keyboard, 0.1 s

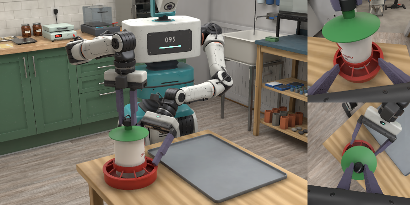R -99 502 1320, 0 100 0, 95 0 -32, 31. L -64 652 1363, -49 63 -60, -77 0 64, 124. Base. Camera 708, -1 32 95, 100 3 0

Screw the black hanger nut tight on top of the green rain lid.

R> e11 x4
